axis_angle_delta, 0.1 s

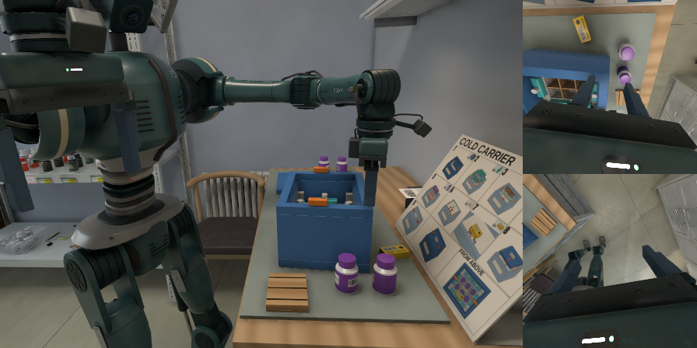R 354 -325 349, 0 0 -100, 0 -100 0, 110. L 563 114 200, -1 0 -100, 17 -98 0, 52. Base. Camera 676 -506 445, -48 82 -31, 87 49 -5

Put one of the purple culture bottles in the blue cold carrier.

right position: 0.0 0.0 0.0
left position: 3.5 -2.6 -1.7; rotation: -0.06 -0.31 -0.95 1.6
base: 0.0 0.0 0.0
